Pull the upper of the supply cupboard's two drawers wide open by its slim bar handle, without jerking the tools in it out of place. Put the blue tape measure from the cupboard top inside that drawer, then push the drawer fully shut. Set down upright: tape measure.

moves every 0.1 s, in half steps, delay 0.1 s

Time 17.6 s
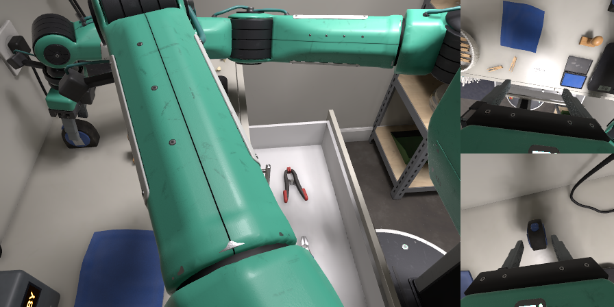C551 R405630378478598500499500600060e505596407 L476592324501600499496501600110e513549240

R496528498
R499518497
hold
hold
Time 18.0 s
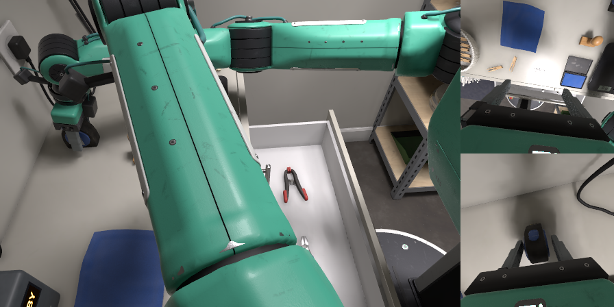C551 R403638378478597500499500600060e504599405 L476592324501600499496501600110e513549240

R503496499500500500460
R503496499500500500460
R504496497499500502460
R503498499499500502468
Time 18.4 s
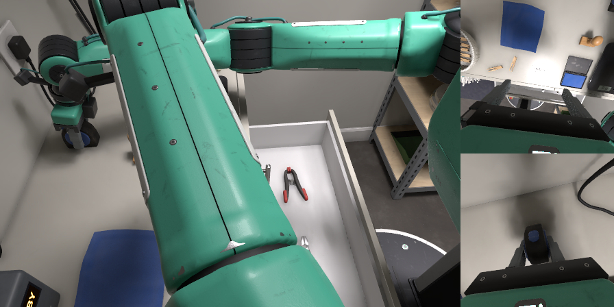C551 R403638378478598500499500600032e504599404 L476592324501600499496501600110e513549240

hold
hold
R504498497
hold
hold
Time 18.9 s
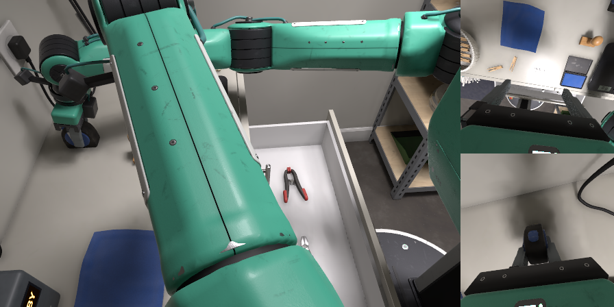C551 R403638378477597499499500600032e504599405 L476592324501600499496501600110e513549240

R503482499
R504462500
R511430501
R521406504500498500500
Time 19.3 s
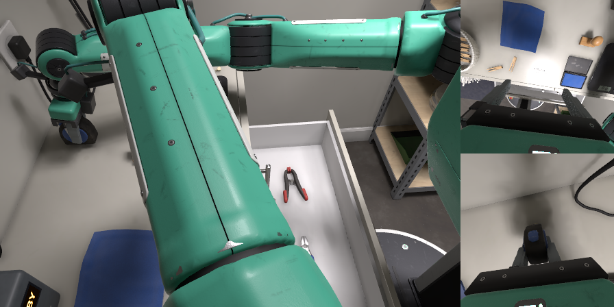C551 R403635378477597500499500600032e504598405 L476592324501600499496501600110e513549240

R543406512500496500500
R567418522500496500500e522484564
R588446535500494500500
R599468538499492497500
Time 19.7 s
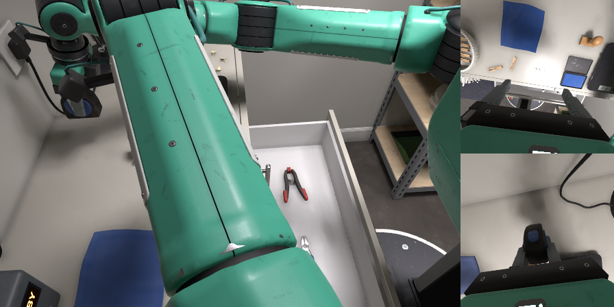C551 R414615382476597499496500600032e507593415 L476592324501600499496501600110e513549240

R605488541499492497500
R607498540499492497500
R607506540499492497500
R605508541498492499500e568518579
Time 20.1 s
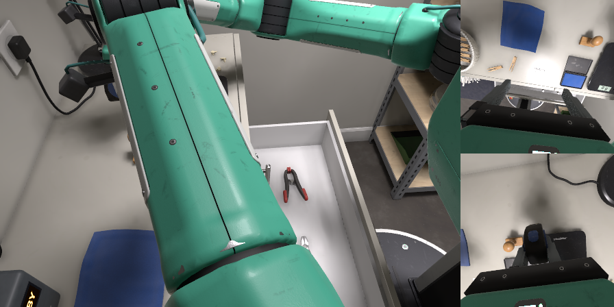C551 R436613392477597497490500600032e519599435 L476592324501600499496501600110e513549240

R605508541498492499500e577494583
R607508542499492497500e583490579
R607508540499492497500e587494572
R607508540496492498500
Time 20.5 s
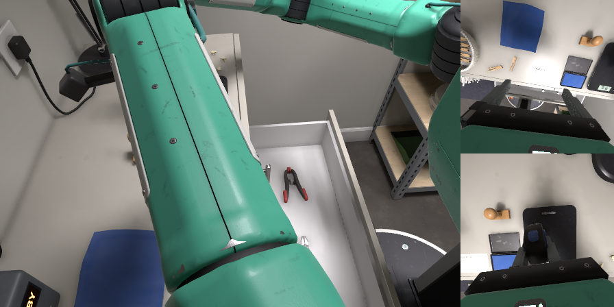C551 R459615401477597495484501599032e536600453 L476592324501600499496501600110e513549240

R605508541498492499500
R605508541499492497500
R606508539499492497500
R606512539498492499500
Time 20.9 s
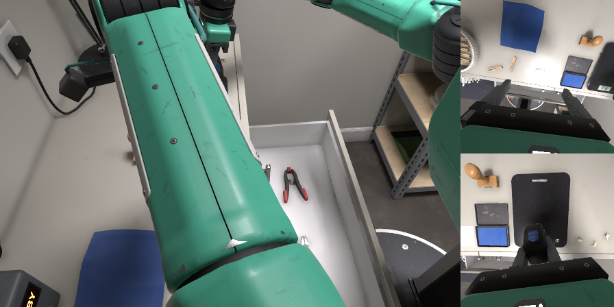C551 R481618410478597493478502598032e558598467 L476592324501600499496501600110e513549240

R604522538498494499500
R603532536499494497500
R598546528499492497500
R588558521499492497500
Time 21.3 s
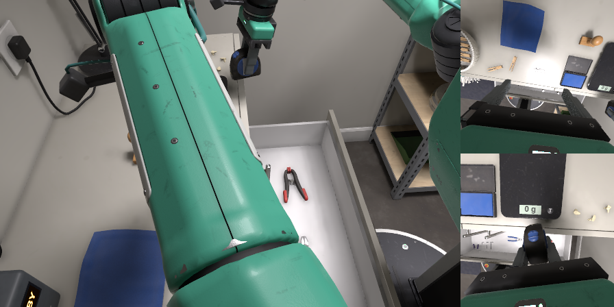C551 R503624419479597491473503596032e585588476 L476592324501600499496501600110e513549240

R578572514499494497500
R567582509
R555590503500496500500
R547596496501496498500
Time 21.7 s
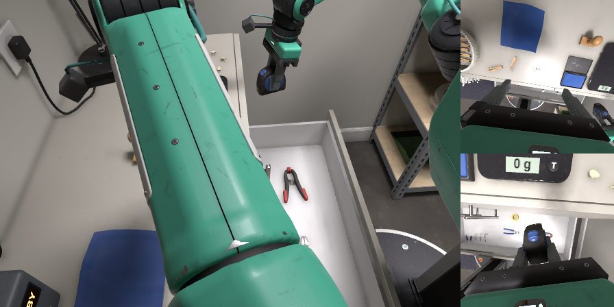C551 R518642422480598490469503595032e606575477 L476592324501600499496501600110e513550240

R541598489
R537600485499498497500
R532598480
R529600477
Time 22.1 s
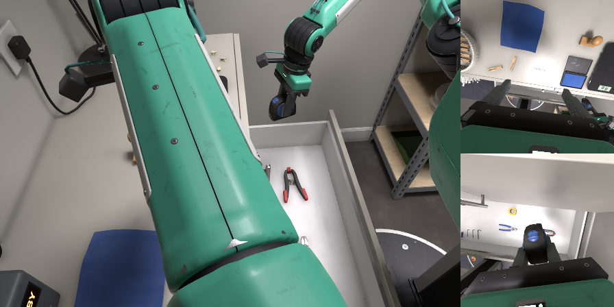C551 R526665420482598490467504594032e605573477 L476592324501600499496501600110e513550240

R526598470
R523598467
R520596465
R518598464
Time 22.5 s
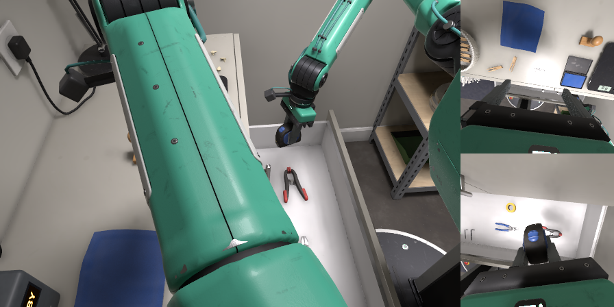C551 R531688413483598490467504594032e596583477 L476592324501600499496501600110e513550240

R517596461500498500500
R519598462502498501500
R516598463e458582481
R516598463501500503500
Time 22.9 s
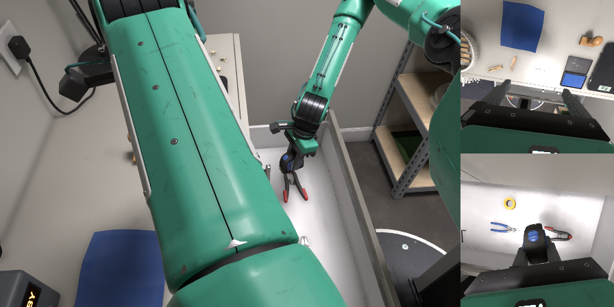C551 R535711405483598490466503594032e586601475 L476592324501600499496501600110e513550240

R514598462501498503500
R517598466501498503500
R514598467503498504500
R512598470503498504500
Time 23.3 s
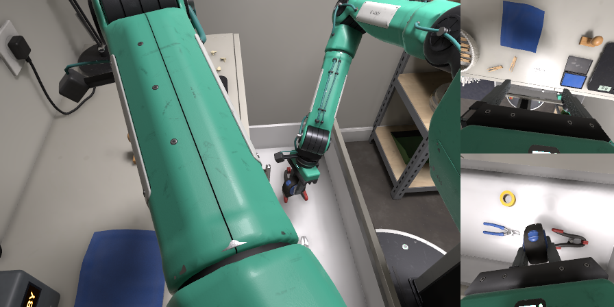C551 R538734398481598491465502594032e580620469 L476592324501600499496501600110e513549240

R510598476e486576460
R508596484501500503500e486568460
R504582493
R504566497
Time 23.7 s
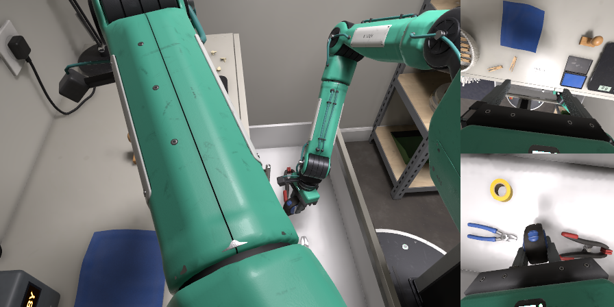C551 R540756393479597492464500593032e577637461 L476592324501600499496501600110e513550240

R503544499
R501524498
R500508500
hold
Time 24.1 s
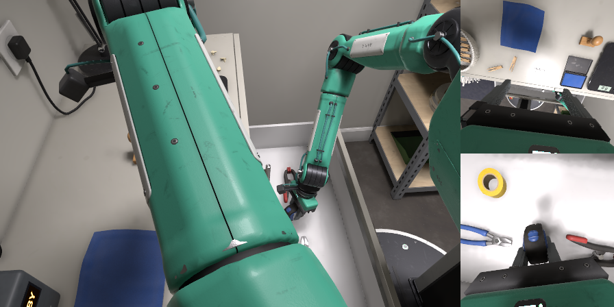C551 R540765393479597492464500593032e577644456 L476592324501600499496501600110e513550240

R502496501
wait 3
R500496500
hold
R500496500
hold
hold
R500508500
R500520500
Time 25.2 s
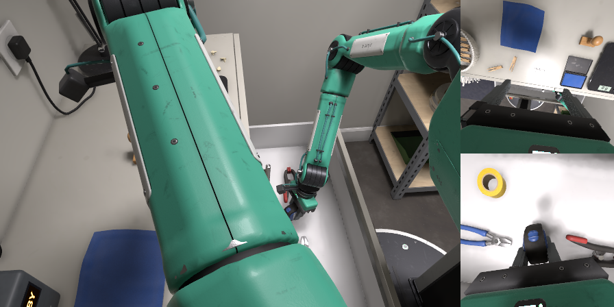C551 R539765393479597492464500593032e577644456 L476592324501600499496501600110e513550240

R501530498
R501534498
R501526498
R502512501
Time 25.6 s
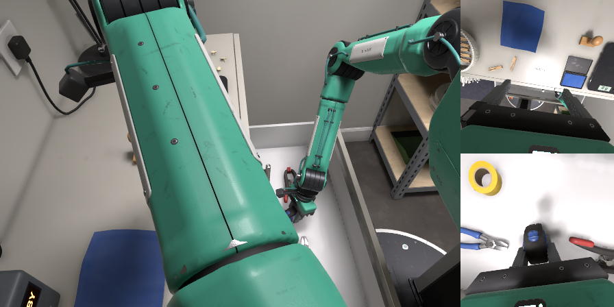C551 R539772393479597492464501593032e577648453 L476592324501600499496501600110e513550240

R501502498
R501500498
hold
hold
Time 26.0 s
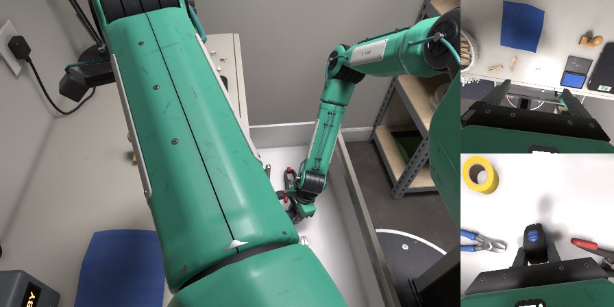C551 R539774393479597492464500593032e577649452 L476592324501600499496501600110e513550240

R502498501500500500526
R502494501
R500492500
R501490498
R501484498
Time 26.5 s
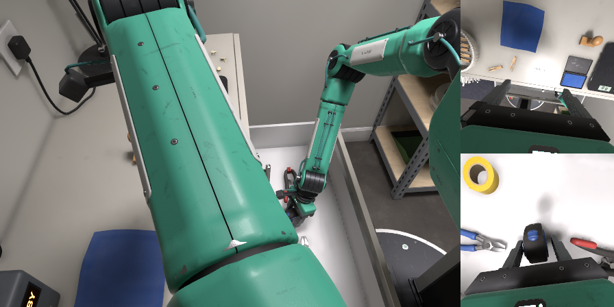C551 R539773393479597492465500593058e577649452 L476592324501600499496501600110e513550240

R501472498
R503442499e495466524
R505412498502498501500e497448537
R516398495504496502500e507444539
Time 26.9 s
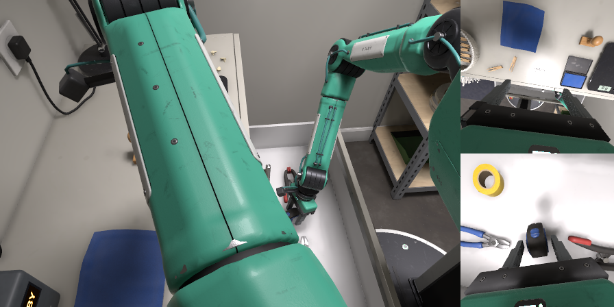C551 R540766393479597492464500593058e577644455 L476592324501600499496501600110e513550240

R529396487504492504500e515448537
R545402482507486508500e519458529
R559410476509484509497
R571420470513480511500
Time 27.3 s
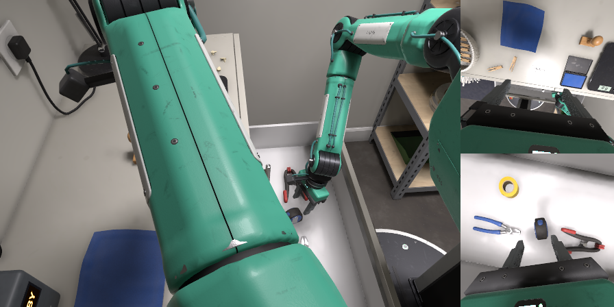C551 R545745391476597494459495591058e580633463 L476592324501600499496501600110e513550240

R581432467514478512500
R587442465516476512500
R589450464516474512496
R594456459515474514500e527536482
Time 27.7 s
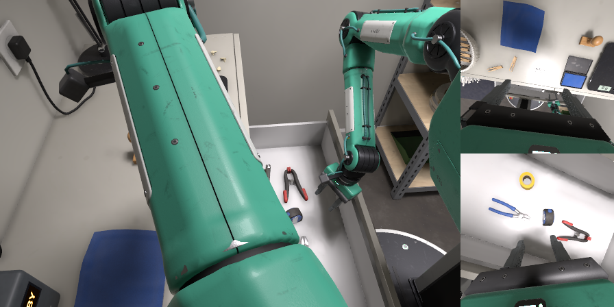C551 R562729384469595500445482582055e586632465 L476592324501600499496501600110e513550240

R594464459517472515500e529548474
R594476459519472516500e536556469
R591488460516472517496e541558462
R589502464516470517500e541560458
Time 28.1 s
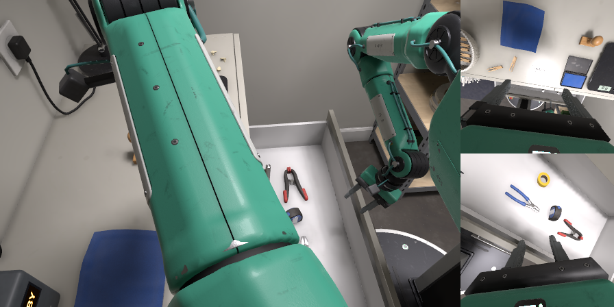C551 R582722376458591504433466566051e593641461 L476592324501600499496501600110e513550240

R581516467518470518500e537558456
R577532467516470517500
R569542469517472515497
R559550471517472515500
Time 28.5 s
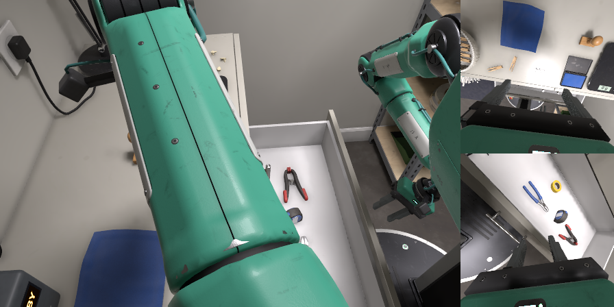C551 R600725369445584503426450544047e602654451 L476592324501600499496501600110e513550240

R550554471517470515500
R537562474518470513500e510544449
R522566478518472513497e500540451
R508572479517472511500e497534452
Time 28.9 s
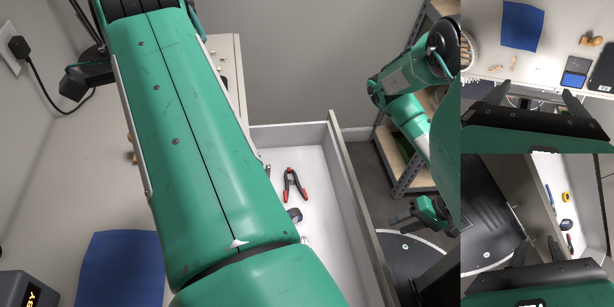C551 R611737363435576501425437520044e607664440 L476592324501600499496501600110e513550240

R497576479515474510496e495530455
R481570484513482506500e489526463
R470562489507490504496e482518473
R462550495
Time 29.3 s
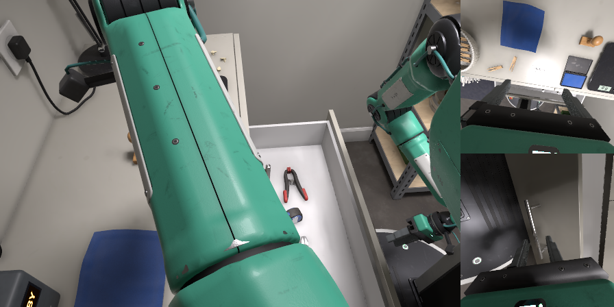C551 R610753359430571497429429499037e606671430 L476592324501600499496501600110e513550240

R467536499
R477522497
R486512497
R494506499
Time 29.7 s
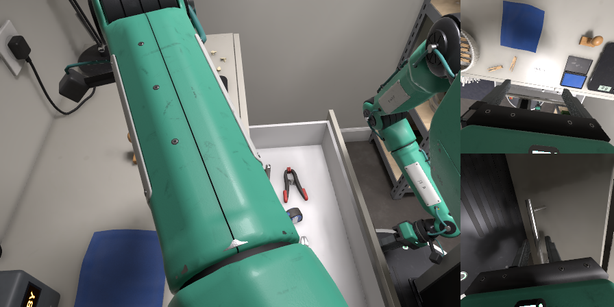C551 R603762358429570497430429497033e603673427 L476592324501600499496501600110e513550240

hold
hold
R503498499500500500467
hold
hold
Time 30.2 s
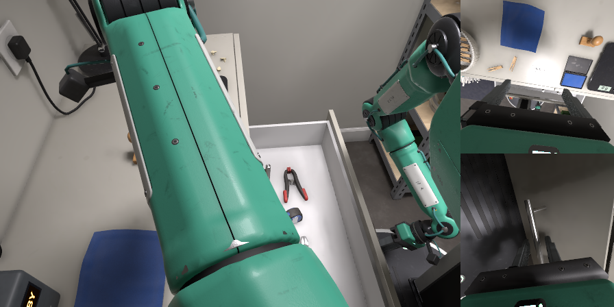C551 R602763358429571497429429497033e603673427 L476592324501600499496501600110e513550240

hold
hold
hold
R494500499
R485500499
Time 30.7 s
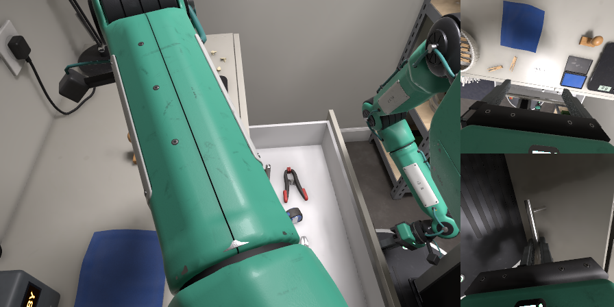C551 R602763358429570497430429496012e603673427 L476592324501600499496501600110e513550240

R467500499500500500500
R448500497
R428500498e458496508
R415500496e451494509
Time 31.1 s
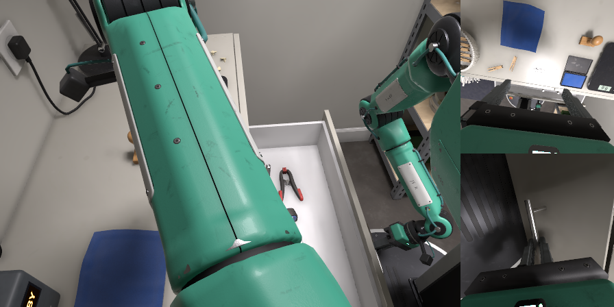C551 R596763357430571497429430496012e601672428 L476592324500600499496501600110e513550240

R403500497e451492509 L503498499
R399500497e451490509
R397500496e452490507
R397500496e453490505
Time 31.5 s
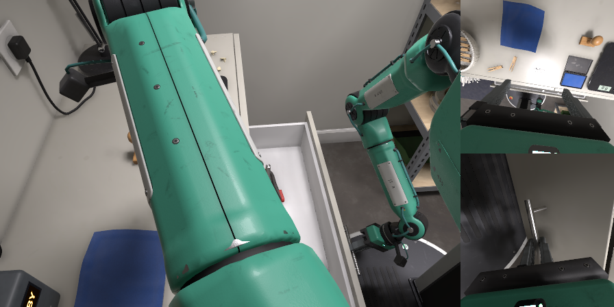C551 R577763357430572497428430496012e590671430 L476592324501600499496501600110e513550240

R397500496e452490503
R397500496e453490501
R399500497e453490499
R399500497e454490497
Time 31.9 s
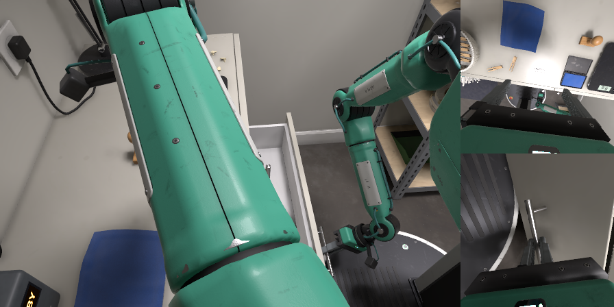C551 R557763356430572497429430496012e581668431 L476592324500600499496501600110e513550240

R397500496e455490496
R397500496e456490494
R399500497e457490492
R402500496e459490488
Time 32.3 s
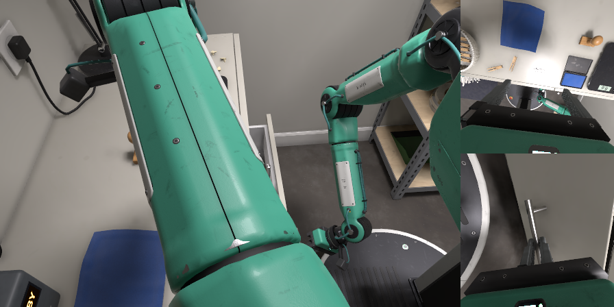C551 R536762355430571497429430496012e571666430 L476592324500600499496501600110e513550240

R406500496e462492488
R417500497e466494488
R434500498499500502500e472494488
R450502497e479496489
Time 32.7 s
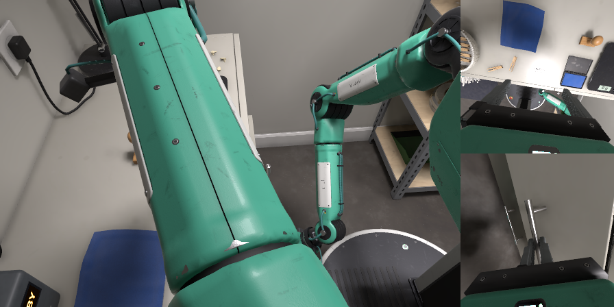C551 R518762354430571497429430496012e563664428 L476592324501600499496501600110e513550240

R462502499e484498492
R473502500
R479502498 L501498498
R487502500
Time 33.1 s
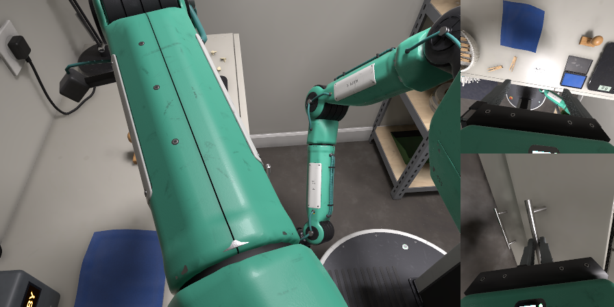C551 R510762354430571496429429496012e559663426 L476592324501600499496501600110e513550240

hold
R498502499
hold
hold
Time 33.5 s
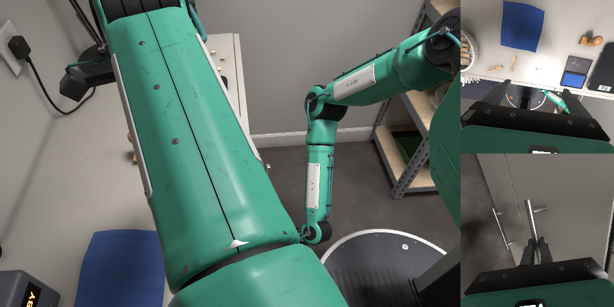C551 R509762354430571496429429496012e559663426 L476592324500600499496501600110e513550240

hold
R500500500500500500522
R502496501
R506494501
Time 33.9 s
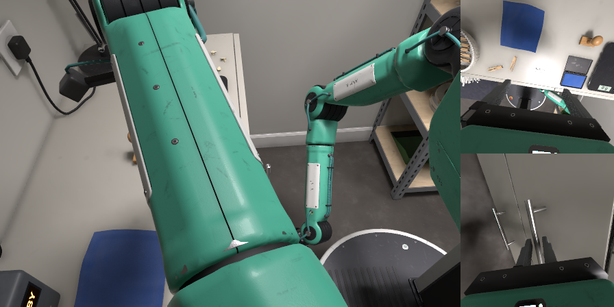C551 R509762354430571496429430496032e559663426 L476592324501600499496501600110e513550240

R509492500
R509490500
R513486500500500500503
R533470501
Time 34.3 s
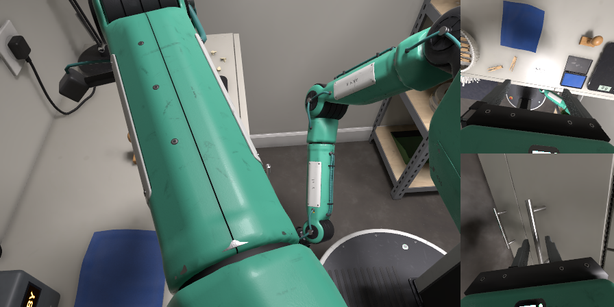C551 R511761354430571496429429496037e559663427 L476592324501600499496501600110e513549240

R557456502499500502522
R579460503e525494526
R590474502500500500517e529500519
R585484504e533504514
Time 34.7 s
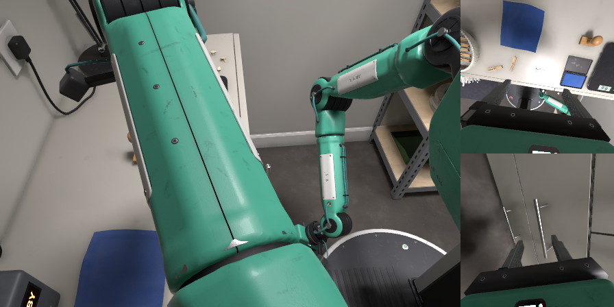C551 R525753355429571496429429496069e564661433 L476592324501600499496501600110e513549240

R572488502500500500505e531506509
R548492502e521504504
R531496500e513504502
R513498500e504502500
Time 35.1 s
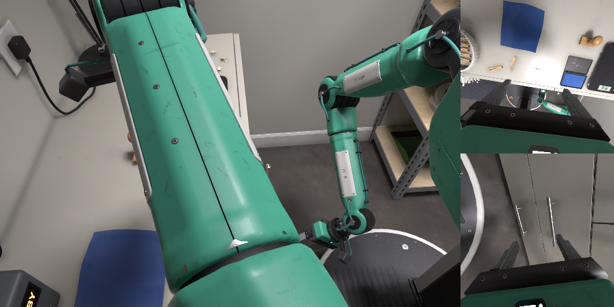C551 R538751355430571496429430496080e570662435 L476592324501600499496501600110e513549240

hold
hold
hold
hold
